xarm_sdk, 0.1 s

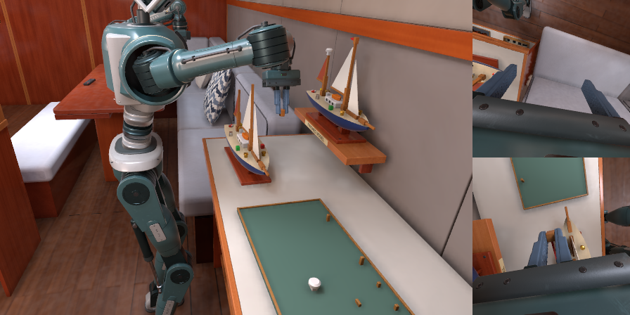R 430 -184 303, 0 -31 -95, -100 0 0, 13. L 174 458 360, 1 -1 -100, 0 100 -1, 110. Base. Camera 49 -1125 629, 22 87 -44, 97 -23 2
right.set_servo_cartesian([430.0, -183.8, 302.9, 179.9, -18.1, -90.0])
right.set_gripper_position(104)
left.set_servo_cartesian([174.1, 457.7, 360.2, -179.4, 0.3, 180.0])
left.set_gripper_position(850)
base.move(0.0, 0.0, 0.0)

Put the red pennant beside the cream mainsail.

right.set_servo_cartesian([418.1, -124.1, 330.9, 179.8, -18.1, -89.9])
right.set_gripper_position(1)
left.set_servo_cartesian([173.7, 457.7, 360.1, -179.3, 0.3, 180.0])
base.move(0.0, -0.2, 0.0)
